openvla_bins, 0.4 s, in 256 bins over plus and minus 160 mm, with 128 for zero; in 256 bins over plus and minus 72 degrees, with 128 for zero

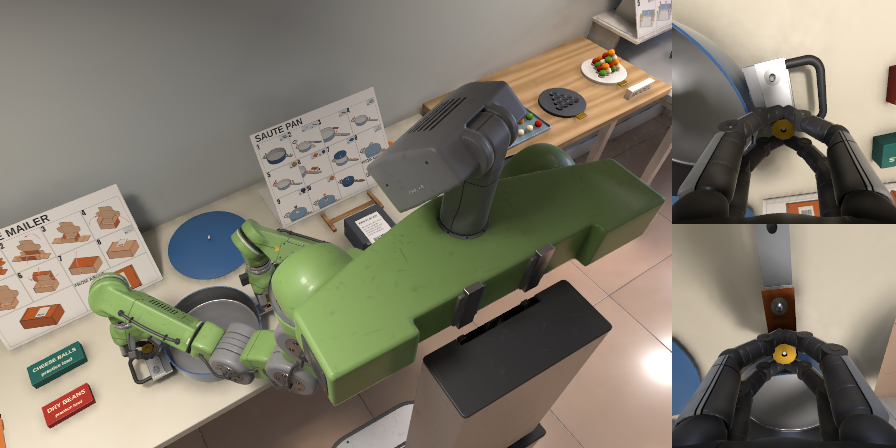R -179 195 1351, 3 64 77, 44 68 -58, 0, tips 19 -4 145, 18 3 144, -18 6 146, -18 -6 145. L -466 309 1274, 3 64 77, -95 25 -17, 0, tips 19 4 145, 18 -7 146, -18 -5 145, -18 6 146. Base. Camera 2041, -3 -64 -77

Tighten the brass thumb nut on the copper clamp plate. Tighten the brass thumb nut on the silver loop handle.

128 128 128 131 186 198 1 127 129 128 128 128 128 128 127 128 128 128 128 128 128 128 131 186 197 0 128 128 128 128 128 128 128 128 128 128 128 128 128 128 128
